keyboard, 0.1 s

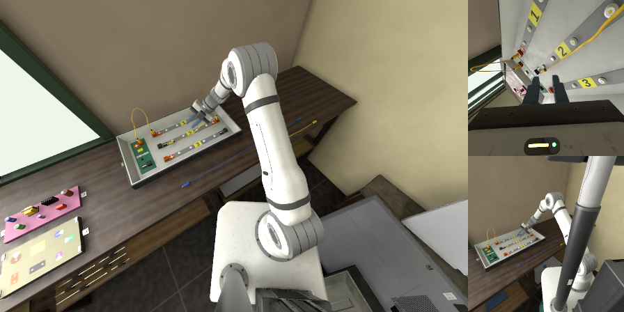R -223 596 570, -72 67 -19, 69 68 -23, 23. Camera 686, 0 85 53, 100 0 0

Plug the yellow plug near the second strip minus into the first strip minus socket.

> a6 s3 k4 e2 l1
